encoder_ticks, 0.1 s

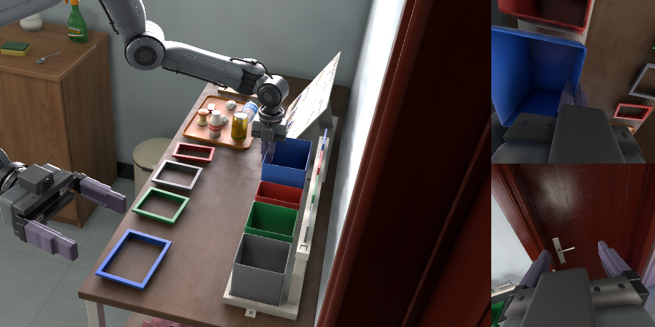R joints -33 19 -12 134 21 -12 6, 438 -246 1287, 100 0 -4, 0 -100 0, 94. L joints 8 14 35 62 -36 -72 -79, 404 512 922, 5 -3 -100, -97 -23 -5, 7. Torso joints 720. Base. Camera 815 -651 1797, -30 75 -59, 90 44 9
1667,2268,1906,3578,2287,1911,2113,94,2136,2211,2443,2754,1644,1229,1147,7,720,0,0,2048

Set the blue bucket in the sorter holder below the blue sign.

1668,2268,1907,3578,2287,1911,2113,94,2135,2218,2431,2734,1657,1255,1141,0,720,0,0,2048
